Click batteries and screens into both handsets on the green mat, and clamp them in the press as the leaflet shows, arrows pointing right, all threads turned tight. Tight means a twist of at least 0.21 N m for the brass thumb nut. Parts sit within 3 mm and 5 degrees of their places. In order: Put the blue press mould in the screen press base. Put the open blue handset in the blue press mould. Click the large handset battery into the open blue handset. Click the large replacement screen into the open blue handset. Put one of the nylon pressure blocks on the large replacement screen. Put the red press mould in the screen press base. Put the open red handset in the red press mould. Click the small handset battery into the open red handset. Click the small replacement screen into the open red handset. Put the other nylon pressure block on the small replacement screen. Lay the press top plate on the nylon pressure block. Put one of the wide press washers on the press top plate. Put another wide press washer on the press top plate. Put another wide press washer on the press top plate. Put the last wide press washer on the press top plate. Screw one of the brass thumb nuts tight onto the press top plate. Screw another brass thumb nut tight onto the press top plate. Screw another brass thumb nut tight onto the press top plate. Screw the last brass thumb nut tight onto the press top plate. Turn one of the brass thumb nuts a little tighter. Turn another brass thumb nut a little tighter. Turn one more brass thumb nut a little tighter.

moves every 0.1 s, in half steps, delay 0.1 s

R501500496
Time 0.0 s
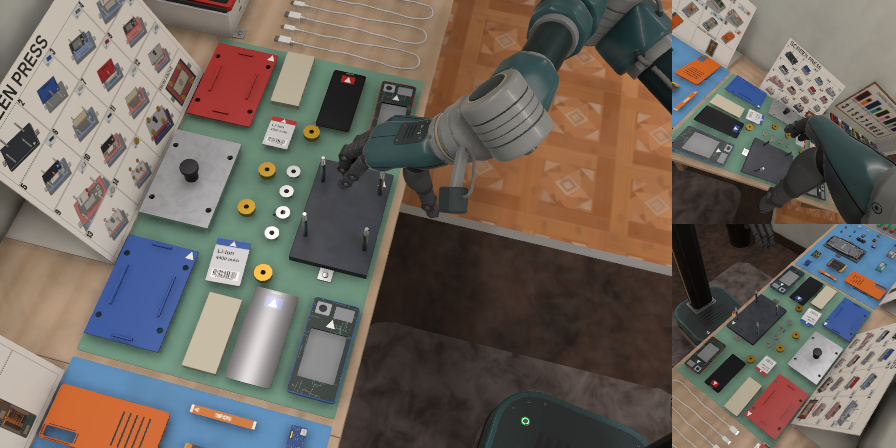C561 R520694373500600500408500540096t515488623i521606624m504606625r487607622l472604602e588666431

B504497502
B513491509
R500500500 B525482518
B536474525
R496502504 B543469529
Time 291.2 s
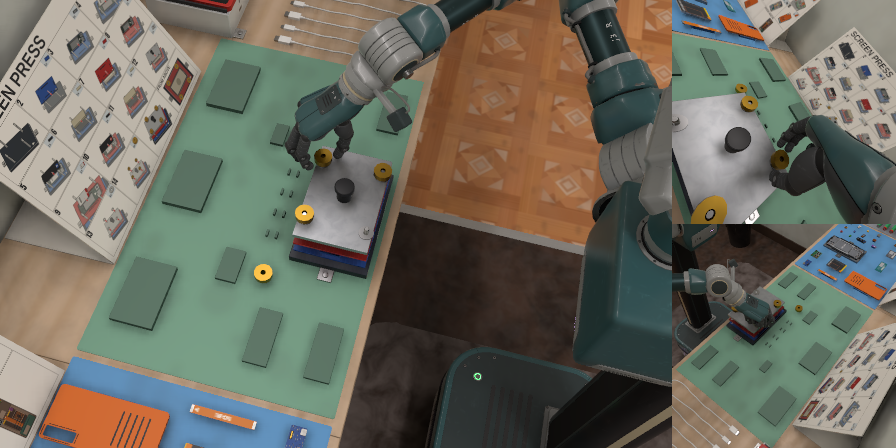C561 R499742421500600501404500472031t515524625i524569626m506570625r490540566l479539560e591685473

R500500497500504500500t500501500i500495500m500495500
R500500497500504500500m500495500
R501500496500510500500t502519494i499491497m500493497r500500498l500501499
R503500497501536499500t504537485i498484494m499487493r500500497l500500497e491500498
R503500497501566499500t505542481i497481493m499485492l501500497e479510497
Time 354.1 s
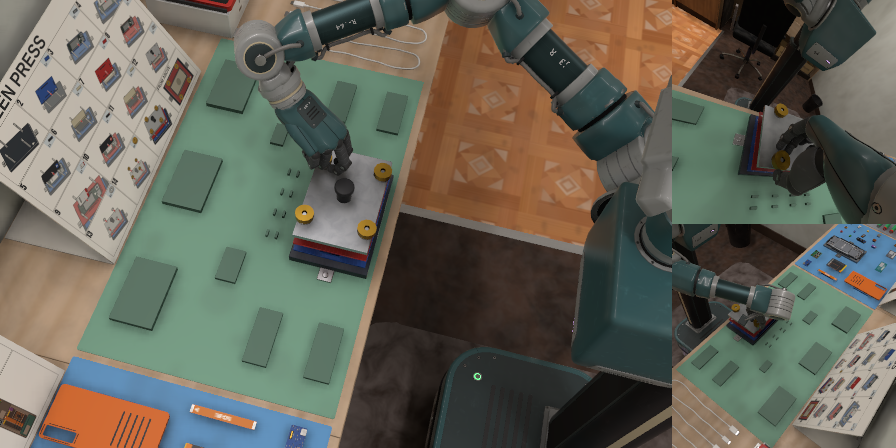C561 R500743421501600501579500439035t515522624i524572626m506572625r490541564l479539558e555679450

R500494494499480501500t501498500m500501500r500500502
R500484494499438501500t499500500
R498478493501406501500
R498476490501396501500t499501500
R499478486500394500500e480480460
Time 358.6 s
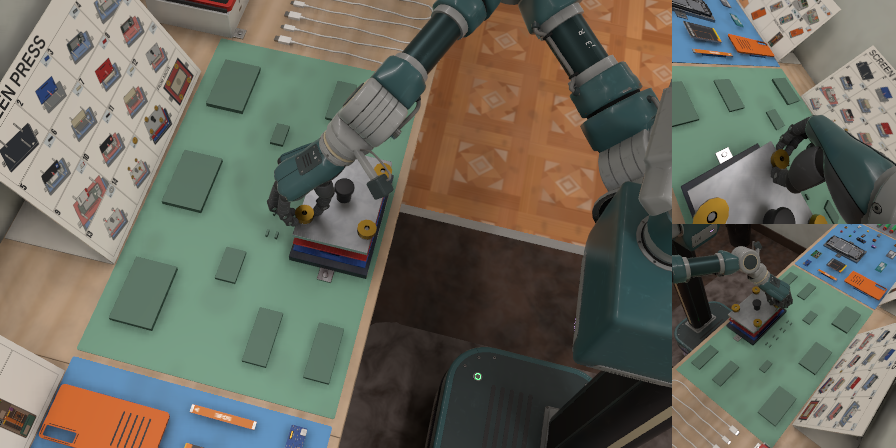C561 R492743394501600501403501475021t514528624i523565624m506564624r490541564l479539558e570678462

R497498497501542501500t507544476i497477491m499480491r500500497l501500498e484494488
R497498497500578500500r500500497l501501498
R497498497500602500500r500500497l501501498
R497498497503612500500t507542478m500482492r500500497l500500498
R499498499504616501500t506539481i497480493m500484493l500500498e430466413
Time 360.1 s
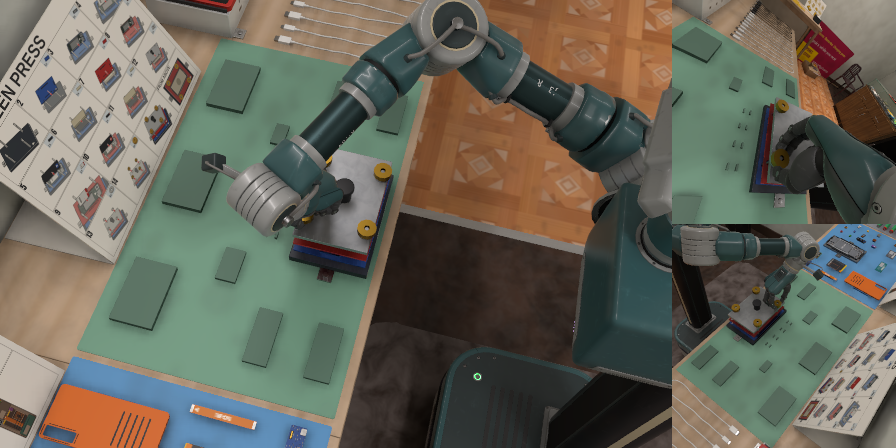C561 R492743394500600501579500561020t513529624i523564625m506563624r490543556l478542551e538678422

R503498500500618500500i498482493m499485493
R503498500500618500500e506518529
R504498498500618500500t508536484i498483494m500486494
R503498497500618500500
R503498497499618501500t509534485i497485494m500487494
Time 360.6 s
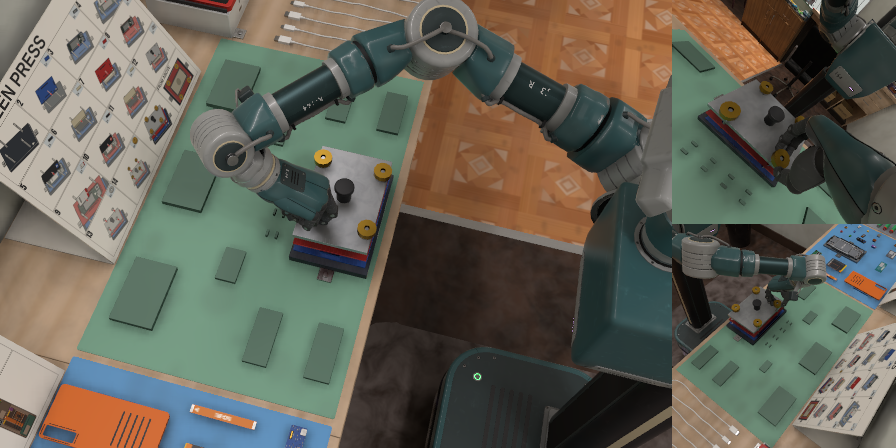C561 R492743394500600502596501473019t512529624i524563625m505563624r490543556l478542551e540682431

R503498497499618501500t510533486e552486577
R503498497497618500500t510532487i497486495
R501498496497620500500
R500498497499620501500
R500498497499620501500t514531487
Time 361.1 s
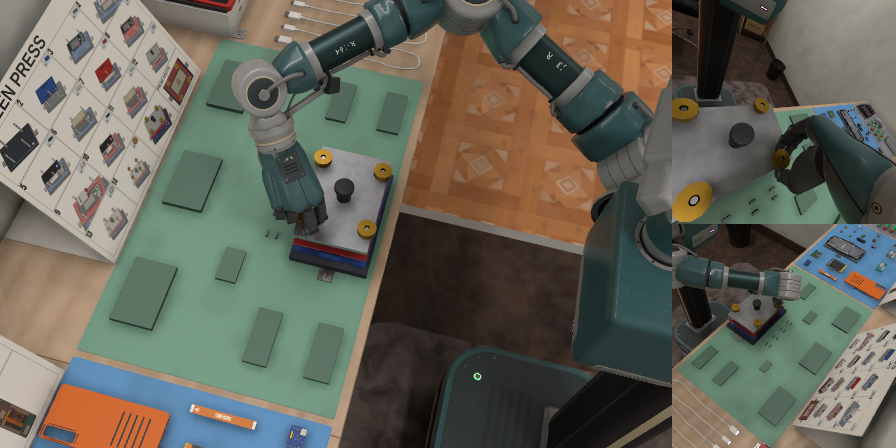C561 R492743394500600502526501404019t509529623i524563624m506564624r490543556l478542551e557676450

R498498496499616501500e573454539
R500498497499584501500t517530488m500488495
R501498496499540501500
R504498496i497485495
Rt516529488
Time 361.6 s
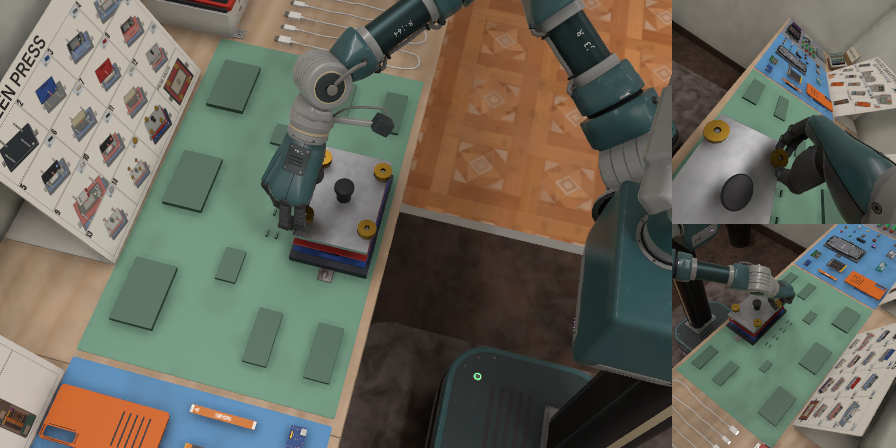C561 R492743394500600501459501409018t510530623i524564625m506562624r490543556l478542551e567668455

Rt515526490i497486495m499491496
R506498497500502500500t507512497i499494498m500496498
R506498497500506500500t499500500i500501500m501500500e503506506
R506498497501508499500t500499500m500501500e505508507
R506498497501508499500t501498500i500502500m500501500e503506506
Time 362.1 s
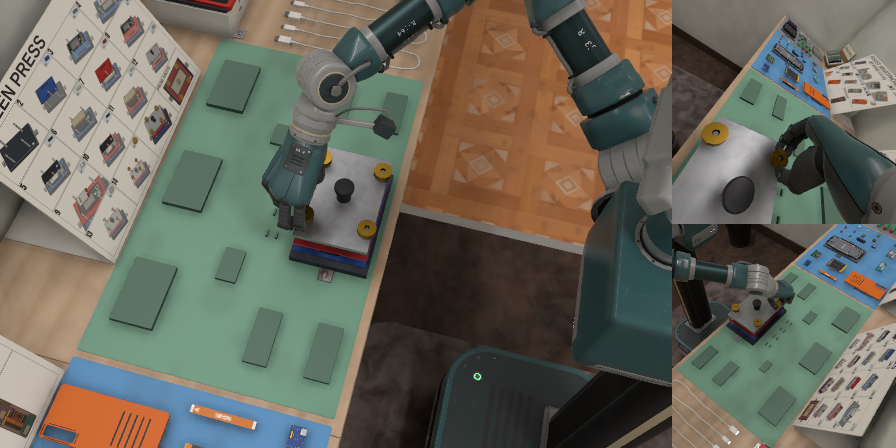C561 R492743394500600501456501410021t508528623i524565625m507564624r490543556l478542551e568669455

R503500497500508500500t502498500i500502500m500502500e502504504
R503500497500506500500t502497500i500504500m500503500
R503500497501474499500t504492500i500507500m500509500r500498503l500498504
R503500497501430499500t505493501i500505501m500508501r500499503l500499503
R499502499500400500500t504496501m500505501r500498507l501498506
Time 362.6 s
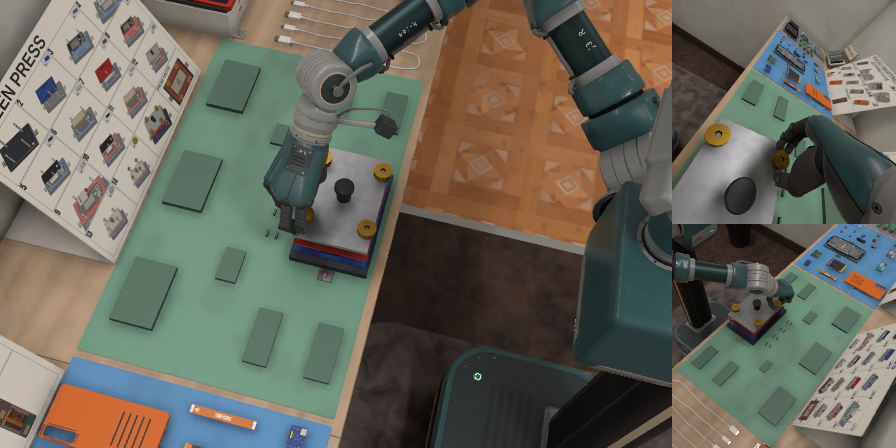C561 R492743394500600501472502404036t512521624i524572625m506572624r490542558l478541553e565674456

R499500499500390500500r500500504l500500503
R501498496500388500500t501501500r500499503l500500503
R504498496500388500500t501501500r500500502l500500502e426526430
R504500496501388499500i499501499
R504498496501388499500r500500502e436506413
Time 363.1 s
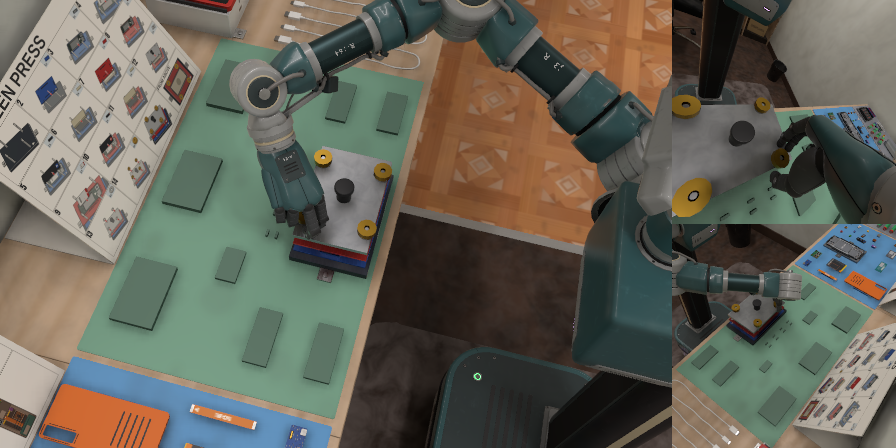C561 R492743394499600501565501424037t514521624i524572626m506573625r490541564l478540558e547684443

R503498497501388499500r500500502l500500501
R503498497503388500500
R504500498503388500500r500499501
R501498499503390500500r500499501l501499501e479486443
R501498499503390500500e490468451
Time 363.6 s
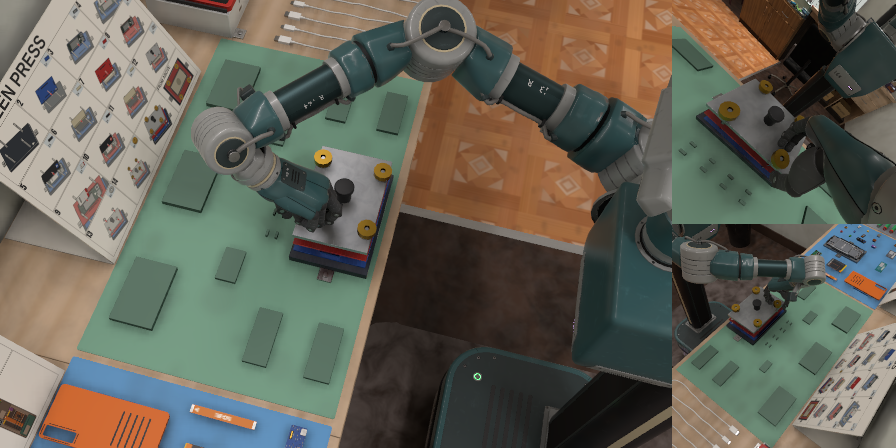C561 R492743394500600500598500521037t515521624i523573625m506573625r490540566l479539559e538683426

R501498499503388500500
R501498499503388500500e506464481
R501498499501390499500
R501498499501390499500e520462510
R501500499500390500500
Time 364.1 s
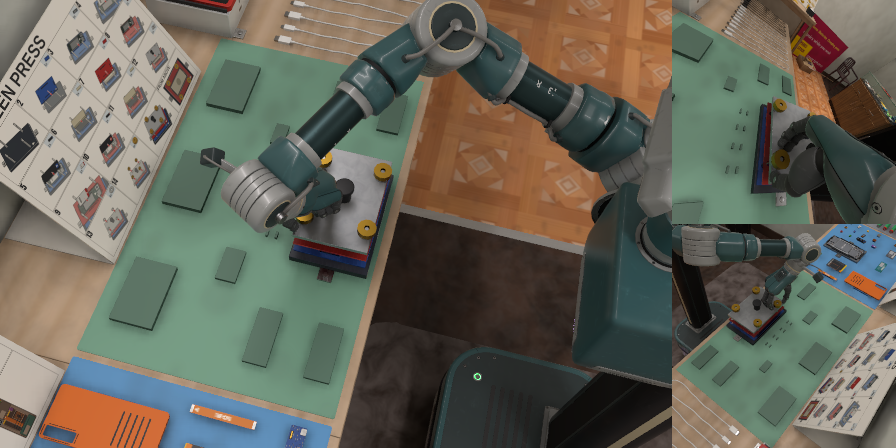C561 R492743394500600501536499593037t515521624i523573625m506573625r490540566l479539560e540674423

R501498499500390500500
R501498499500390500500
R501498499500390500500e543480557
R503500497500390500500
R501500496500390500500
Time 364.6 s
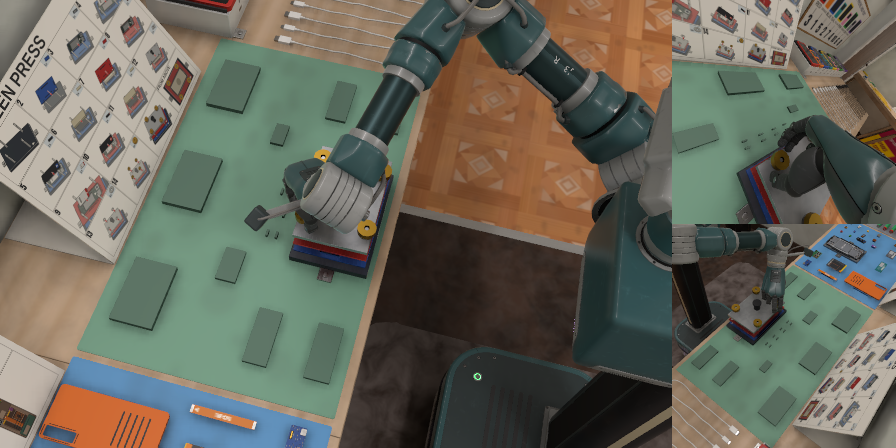C561 R492743394500600501441499581037t515521624i523573625m506573625r490540566l479539560e550668437

R500500497500390500500
R501498499497390500500e567522584
R501500499497390500500
R501498499499396501500
R501500499499404501500e551530554
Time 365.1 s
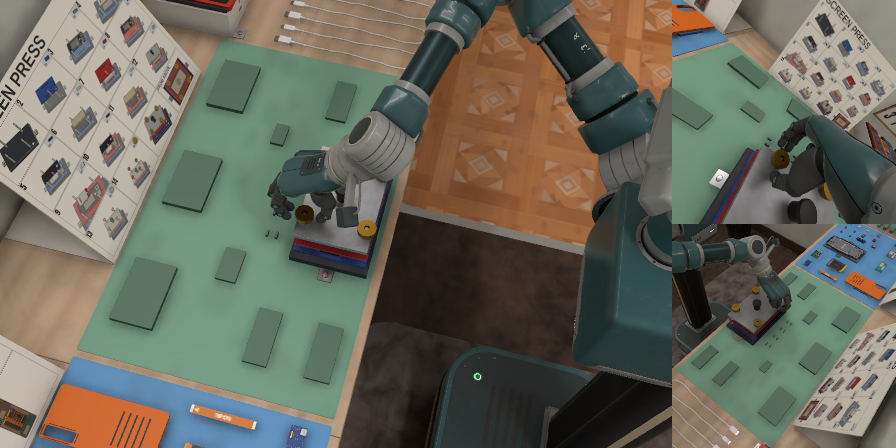C561 R492742394500600502400500507037t515521624i523573625m506573625r490540566l479539560e566674457

R500500497497422500500
R499498499497456500500
hold
hold
hold
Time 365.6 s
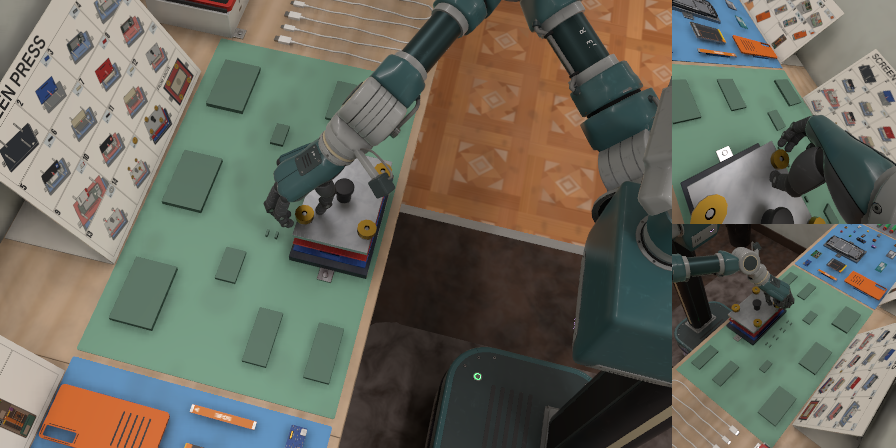C561 R492743394500600501404500471037t515521624i523573625m506573625r490540566l479539560e570677461

R500500497500502500500t500504500i500497500m500496500
R500500497500504500500t500510500i500491500m500490500
R500500497500504500500t500510500i500490500m500490500
R501498499500504500500t500499500i500494500m500495500
R500498497500504500500i500496501
R500500497500510500500t501512497i500497499m500495498r500500499
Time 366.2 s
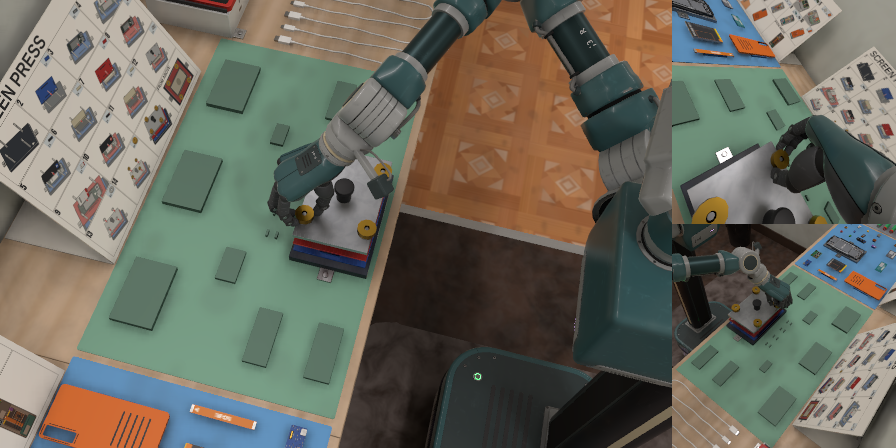C561 R491743394500600501404500474026t515524625i524565625m506564626r490540566l479539560e570676461

R501500499500538500500t503532489i499489496m499486494r500500497l500500498e488478481
R501500499501570499500t506545479i497482492m499480490
R501498499503586500500t505536485i497486494m499483492r500500497l501500497
R500498500503590500500t508538483i497484494m499480490r500500497l501501497
R501498501501590501500t512540481i497483493m498478489r500500497
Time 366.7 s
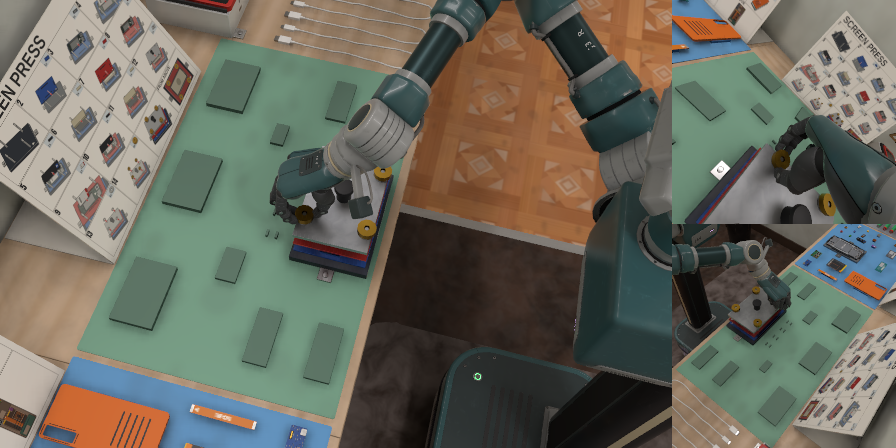C561 R492743394500600501402500522019t508529623i524563624m507563625r490540563l479539557e563670452

R500496497501584501500t514540481i497482493m498481491r500500497l500500498
R501496496503554500500t515535484i497485494m496483491r500500497l500500498
R503496494501524499500t518530488i497489496m495486493l500500498
R503496497t522525491i498492497m497488494r500501497l500501498
Rt522521493i497492497m500491496l500501498
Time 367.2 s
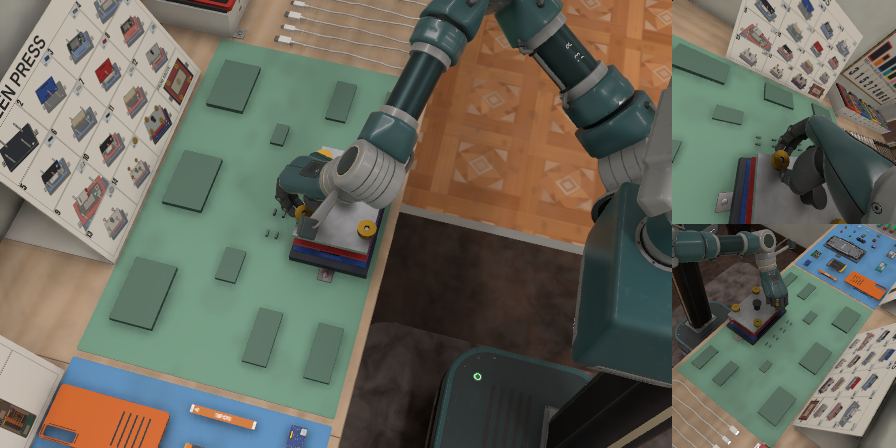C561 R492743395500600501424499565014t505532622i525562624m505559623r491540559l479540553e556667443

Rt515515496i498493498m500496498
R497496492500502500500t503505499i499496499m500501501r500500501l500499500
R494496489499506501500t495500500i501499500m500504502l500499501
R495498490499508501500t496499499i501500499m500505501r500499501
R497498492499508499500t499499499i501501499m500504500e497494492
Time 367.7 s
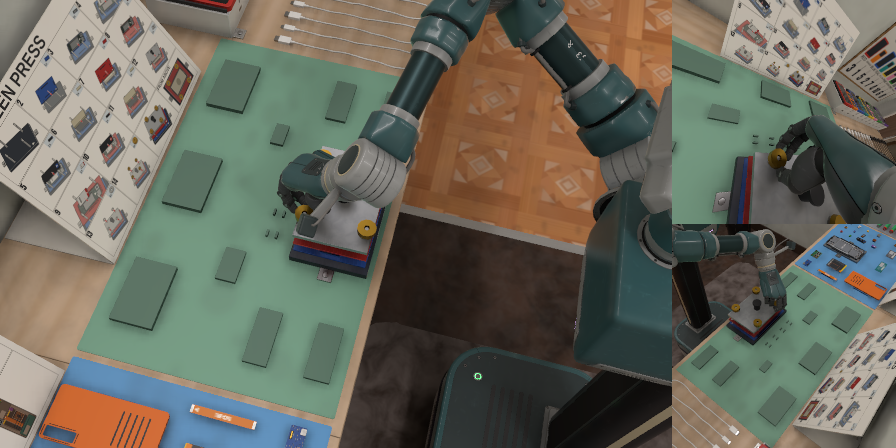C561 R492742395500600501426499567017t505529623i524564625m505559623r491540558l478540553e555667442

R500498494499508499500t501499499i500502500m500503500
R501496496500502500500t503494501i500506501m500506501r500500502l501500501
R501484496500480500500t508491501i500508501m501511501l500500503
R503466497499456499500t512491502i499506500m501512501r499501505
R507442501499442499500t509496501i499503500m501506501r500500504
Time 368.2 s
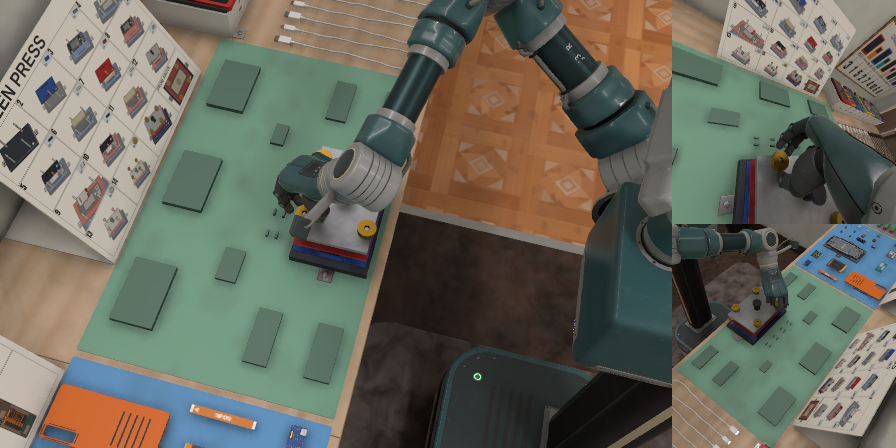C561 R491740394500600501423499563034t508522623i525571625m506570624r491540560l479540555e558666444

R513428506500438500500t504500501r500501503l500500502
R535438518500438500500r500500502
R560462535500440500500t500502500r500500502l500500502
R577484546499440501500t500501500e612542588
R582494550499440501500l500500502e618556582
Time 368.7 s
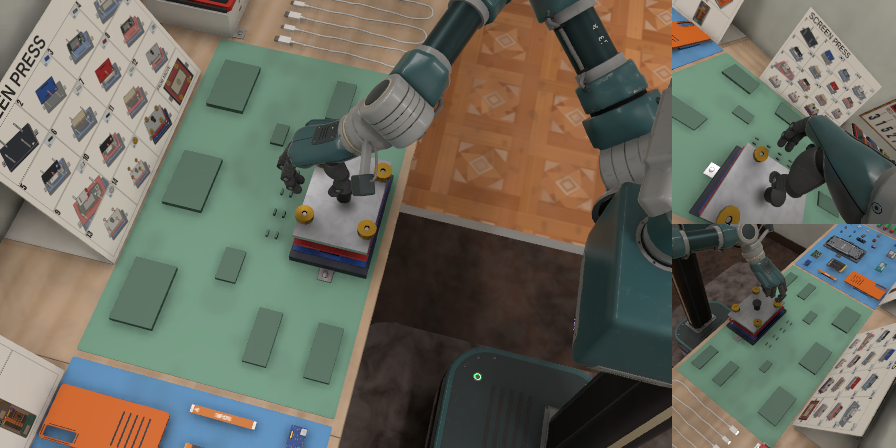C561 R500727400500600502401500515038t515520624i524572625m506573625r490540565l478540558e580670463

R583498548500440500500r500500501l501500501e617566570
R579502547499444499500l501499501
R571520540499464499500
R560540535
R536556519501496499500
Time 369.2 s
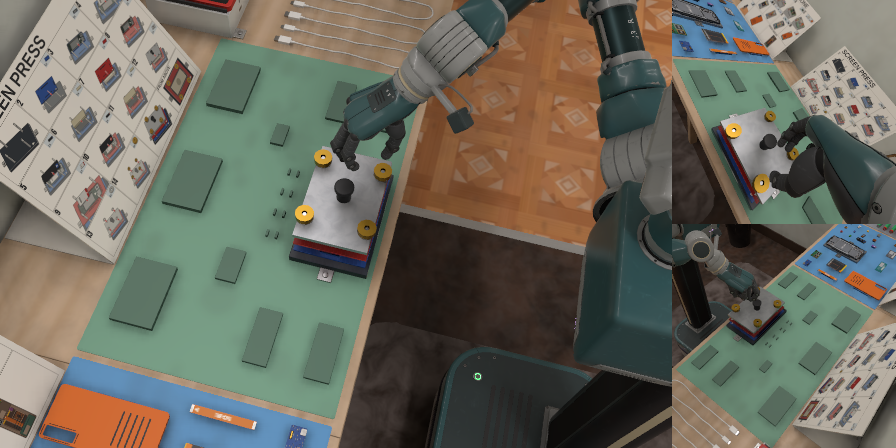C561 R520730413499600501404500472037t515521624i524572625m506573625r490540566l479539559e606687477

R514560505
R501552499501500499500
R500538497
R501520499
hold
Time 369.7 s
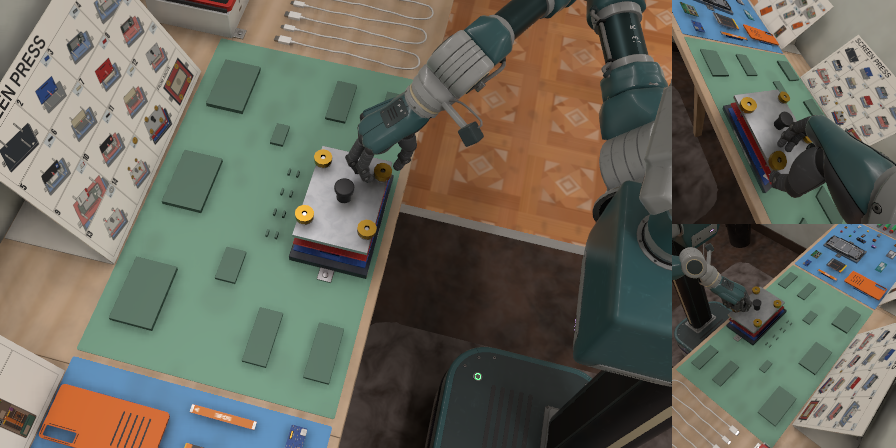C561 R523742415500600501404501472037t515521624i524572625m506573625r490540566l479539559e607692478

hold
hold
R500498497500502500500t500505500i500496500m500495500
R500498497500504500500t500511500i500490500m500489500
R501498496500504500500t500505499i500499500m500498499
R501498496500504500500t502519495i499492498m500492497r500501498l500501498
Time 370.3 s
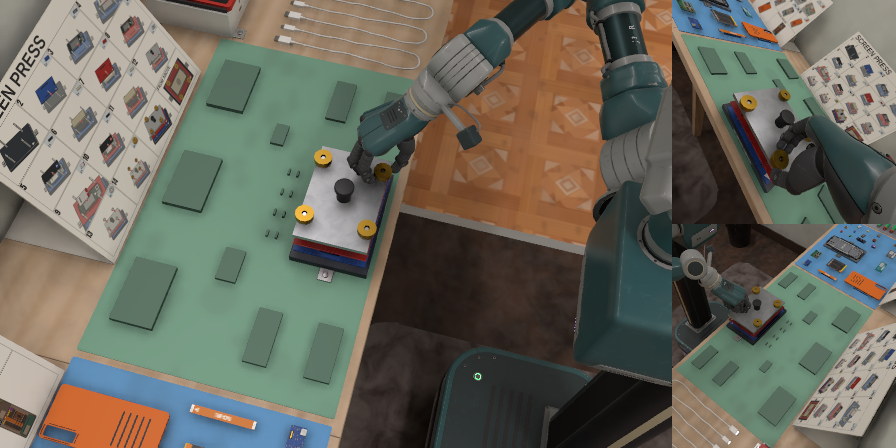C561 R523742415500600501404501474025t514526624i524566625m506566625r490540566l479539559e607691478

R500500497500504500500t504534485i498486495m499487493r500500497l500500497
R500500497500510500500t506544477i497479492m499480491l501500497
R498498496501540501500m499484493r500500497l501501498
R498498496503572500500t508543477i497479492m500482492r500500497l501501498
R497498497501594499500l500500498
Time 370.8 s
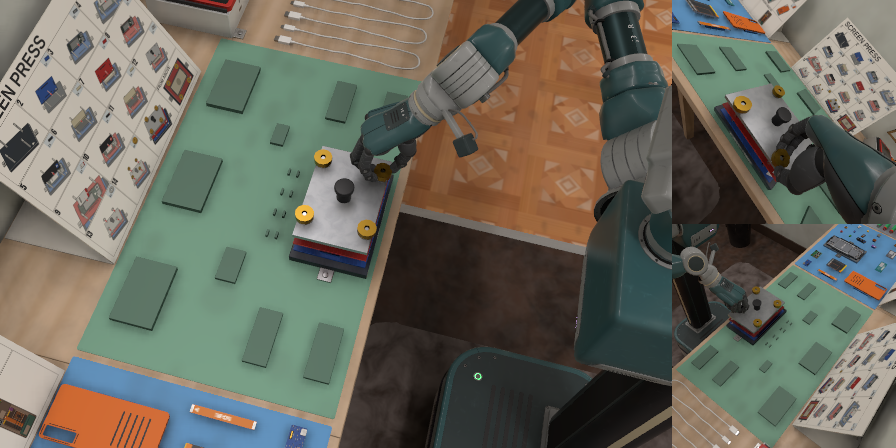C561 R523742415501600501400500508018t508530623i523563624m507564624r491540561l479540555e603689477

R497498500501606499500t513542478m499480491r499500497l500500498e408440465
R499498501503612500500t517542478i498482494l500500498
R501498501504616501500t519540480i498485494m497481491r500501497l500501498
R501498501503616500500t520537482i497487495m499483492l500501498e393454433
R503498500503614500500t521533485i496488495m500485493r500501498e407456430
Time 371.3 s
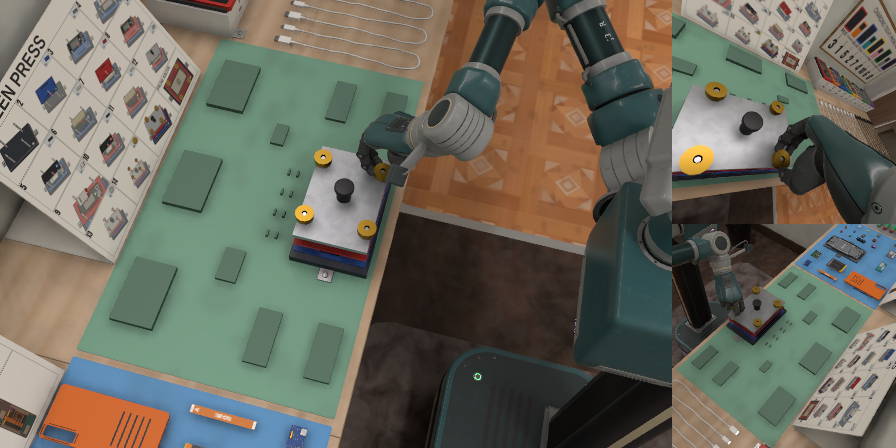C561 R523742415500600500442500582015t504532622i526562624m505562623r490541558l479541552e577675464

R501498499503614500500t522529488i496488495m500489495l500501499e425444425
R500496497503616500500t522526490i496487496m500491497r499501499l500501499e440456432
R494496495503616500500t512522492i498490496m500495498e451466437
R490496496501616501500t512522492i498486496m500496500r500501499e463476451
R487496499503614503500t511517495i499487497r500501499e474488469
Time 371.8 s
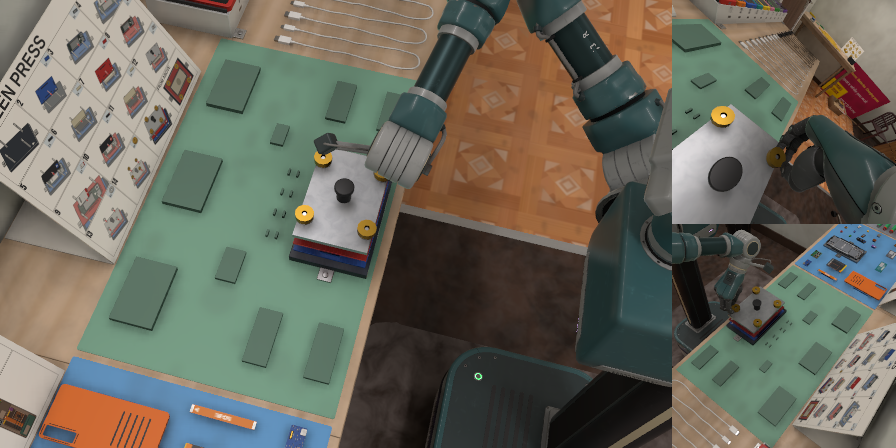C561 R525743414501600501547499589002t503542619i524563624m506555621r490542556l478542551e562665448

R489496501501614501500t513513497i498489498m500497501e484504488
R490496499500614503500t514508499i498490498m500498500r500501499e493512502
R490496499500614503500t514503501i498492498m500498500e502520518
R489496501500614503500t513498503i499494499m500499501e513524530
R489498503500614500500t512493504i499495499m500500501e525520536
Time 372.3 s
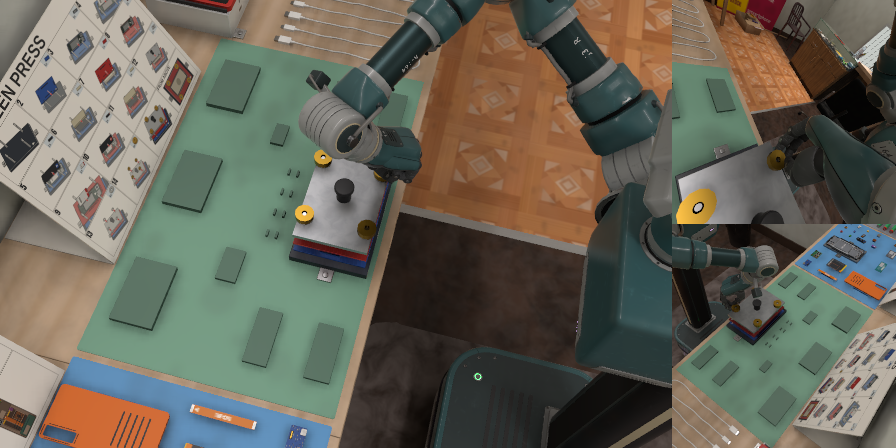C561 R525742413500600501598499520000t504551617i524561625m506557624r490543556l478542551e561668449

R490500505500614503500t511489505i499496499m500500501r500500501l500500501e536518541
R490500505500614503500t511486506i500497499r500500502l501499502e548534557
R490498508499588501500t510485508i500498500r500499503l501499503e544536553
R489498509500544500500t509483508r500499504l501499503e524524530
R489498509501514501500t508479509i500503501m500499499l500499503
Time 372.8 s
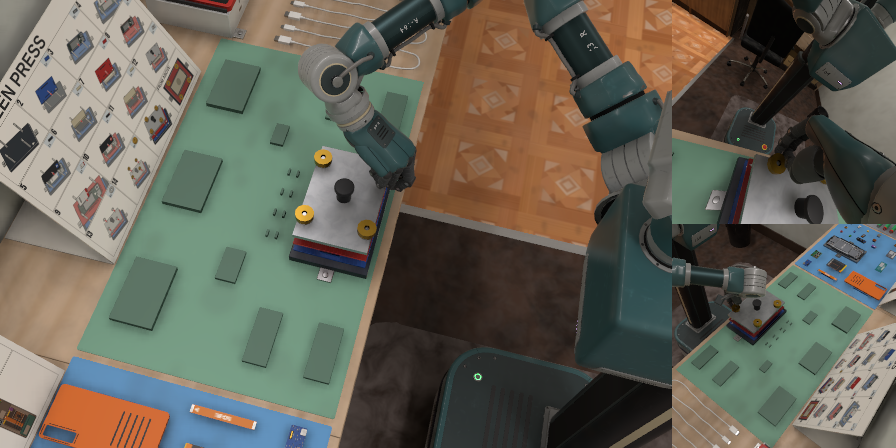C561 R525743413501600501584500446000t507556615i524558625m506562627r490542559l479541554e569674460

Rt508481509i500499500m500495498r500499503
Rt506481509i500499500
R492496512t505479509i500500499m500497499r500500502l500500502
R492494512t504473509i500507500m500503499r500500502l501499502
R492490512t503467509i501512500m500509499r500499503l501499503
R492486512t503465509i500513501m500510499r500499503
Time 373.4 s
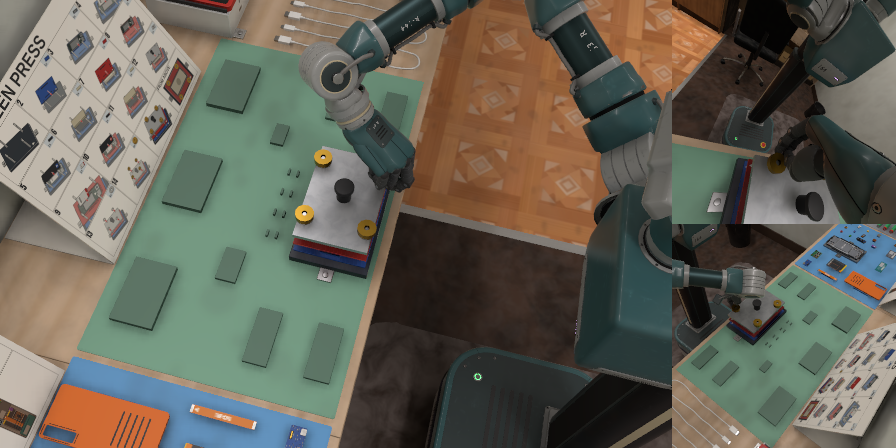C561 R525743412501600501583500445000t508556615i524562625m507564626r490541563l479539557e570675460

R492482512t505458509l500500502
R488480513t507453509
R487480515t509448508
Rt512448506
Rt507487500
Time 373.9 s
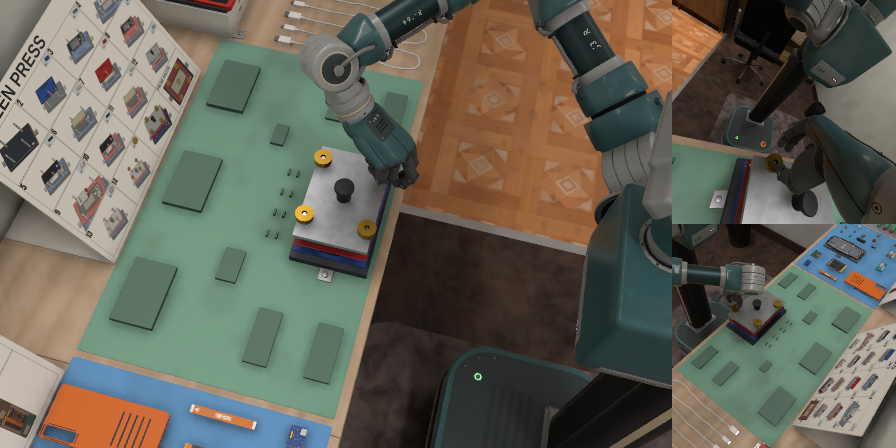C561 R524740415500600501583501444046t514512625i524573626m507573626r490540566l479539559e571674460

R504496493t500511500
Rt497519501
Rt497515500
Rt498507500
Rt499500500i500498500m500499500
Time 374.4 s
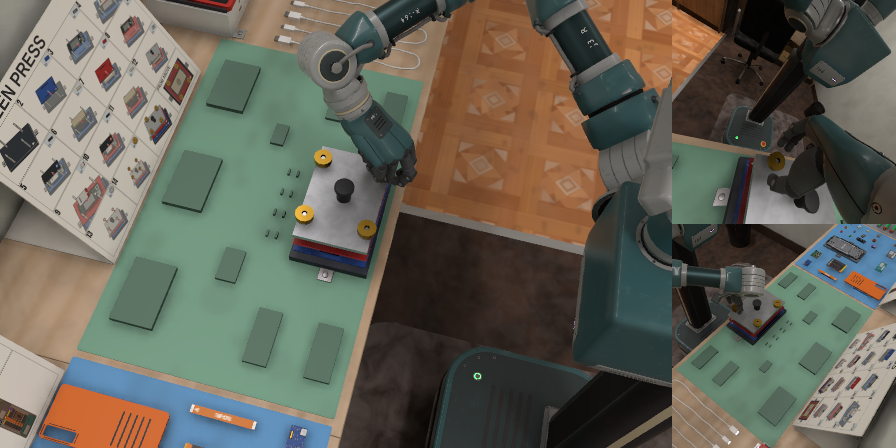C561 R524740414500600501583501444039t516519625i524573626m507573626r490540566l479539559e571673460

R501502499t499503500m500498500
R501508499t500505499i500496499m499496499
R500512497t501514497i499493498m499492498r500500498l500500498
R500514497t500503499i500499499m500498499r500500501l501500500
R500510497t500498501i500502501m500502501l500500501
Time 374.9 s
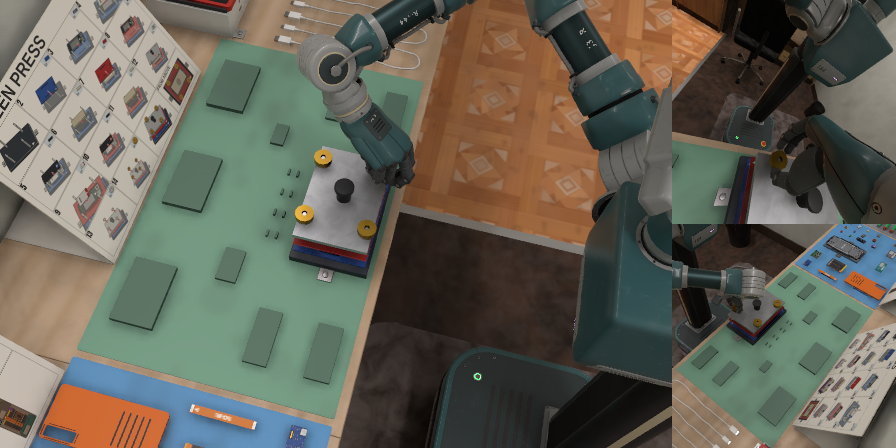C561 R523742414500600501583501444025t516526623i523567624m506567624r490540565l479539558e570674460

Rt499496501i501504501l500500501
R503500497
Ri500501500m500501500
Rt500501500i500499500m500499500
Rt500505500i500495500m500494500
R503498497500502500500
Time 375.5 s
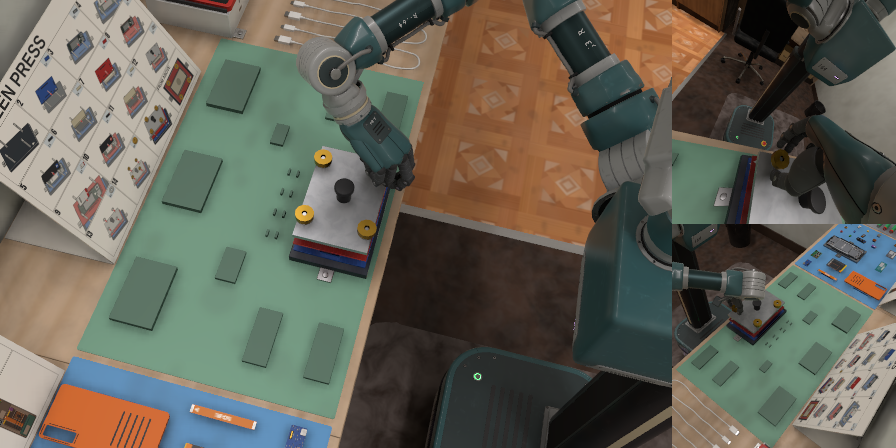C561 R523743414500600501583501444031t515524624i524569626m506569626r490540566l479539560e570675460

R503498497500504500500t500505500i500495500m500494500
R503498497500504500500t500501500i500499500m500499500
R503500497500504500500t502516496i499493498m500493497r500500498l500500499
R503500497500504500500t504533487i498485494m499485492r500500497l500500497
R503500497500520500500t506547475i497477490m499478488l501500497
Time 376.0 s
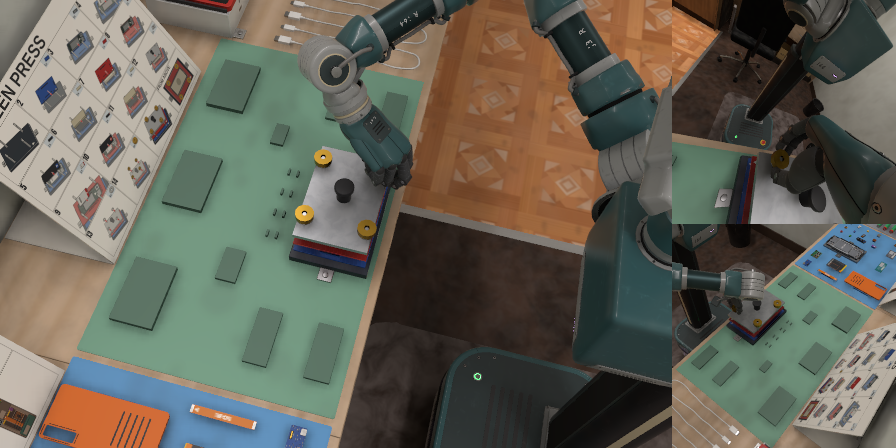C561 R523743414500600501581500441022t515527624i524564625m506564625r490540565l478539558e571675461

R501498496500542500500t506545476r500500497e528520525
R503496494500558500500t506545476i496478491m499478489r500500497l501501498
R503496494500564500500i494480492l501501498
R503498494500550500500t509541479i494483493m497477489r500500497l500500498
R501498496t511536484i495487495m493482492r500500497l500500498
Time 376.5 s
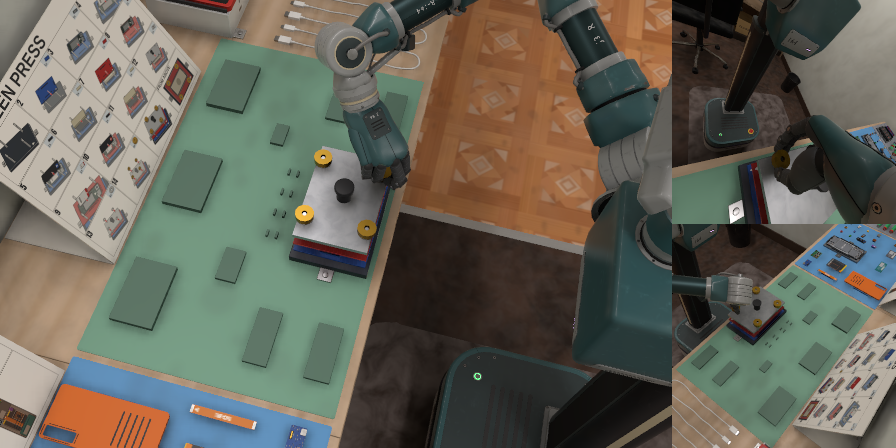C561 R524743415501600501547501411018t507529623i524560624m512564625r491540560l479540555e580678467

Rt514529489i498491497m494485494l500500498
Rt516523492i498495498m495487495r500501497l500501498
Rt516519495i498497499m498489496l500501498
Rt513516496i498497499m499491497
R500498494500504503500t504508498i499497499m500496498
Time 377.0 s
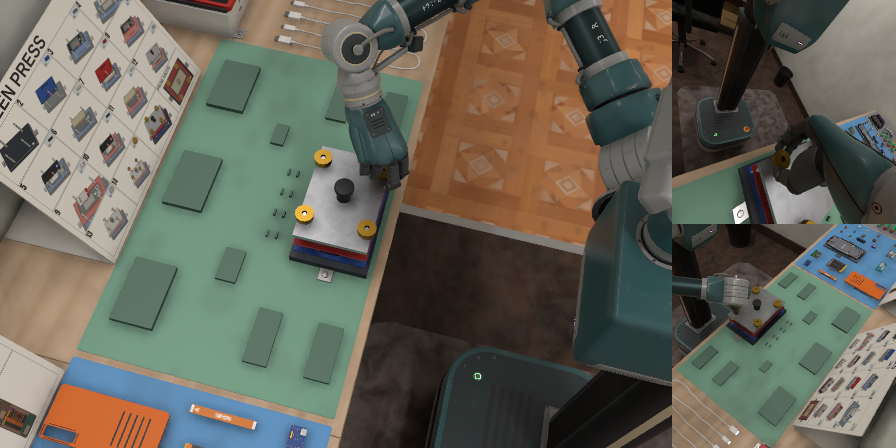C561 R524743414501600501546501411021t514527624i524563625m506563625r491541557l479541552e580678467

R500498494500508503500t496501499i500498499m501501500r500499501l500499501
R503498497500508500500t494500499i500498499m501504500
R503498497500508500500t495500499i500499499m501505501e506512508
R500498497500508500500t498500500i500501500m500504501e508516510
R501500499500508500500t499498500i500502500m500504501e508516510
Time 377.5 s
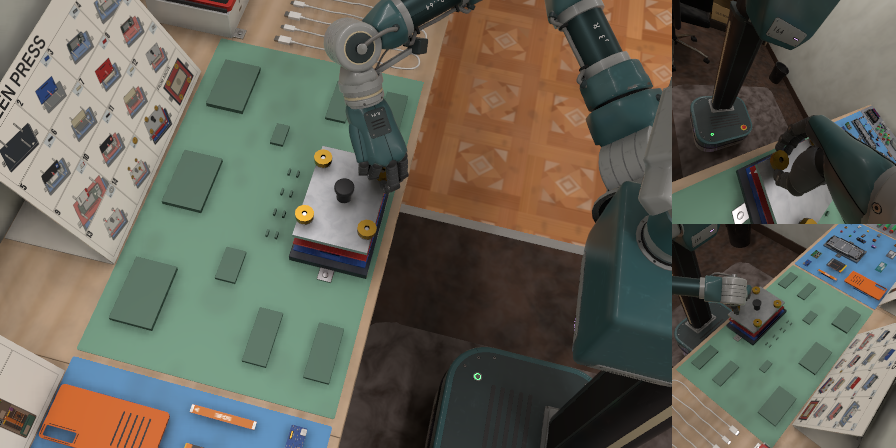C561 R523743414500600501540501409026t510525624i525564624m507567625r491540558l478540553e582679468

R501488499500506500500t502492500i500510501m500508500r500500502l500500503e507508507
R501468499t504488500i499516501m500513500r499501505
R503448497500496500500t504491501i499513501m500510500l501499503
R507432495500486500500t503495501i499507500m500505500r500499503l501499503
R511430494500476500500r500500502l501499503
